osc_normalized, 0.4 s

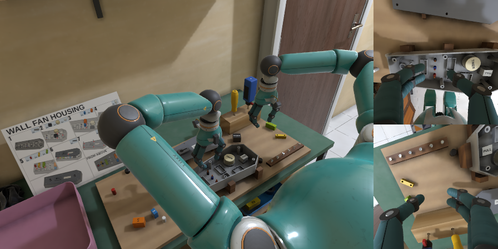R 472 -241 139, -1 1 -100, 22 97 1, 44, tips 0 -31 146, 12 30 147, -12 29 147. L 434 53 127, -1 2 -100, -1 -100 -2, 43, tips 0 31 146, 12 -29 146, -12 -29 146. Base. Camera -51 397 736, 70 -38 -60, -53 -85 -7

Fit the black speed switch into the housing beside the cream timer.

[0.296, 0.271, -0.250, 0.009, -0.007, -0.410, 0.31, 0.000, 0.000, 0.000, 0.000, 0.000, 0.000, 0.000, 0.000, 0.000, -0.039, 0.563, 0.131, -0.025, -0.006, 0.002, 0.32, 0.000, 0.000, 0.000, 0.000, 0.000, 0.000, 0.000, 0.000, 0.000, 0.000, 0.000, 0.000]
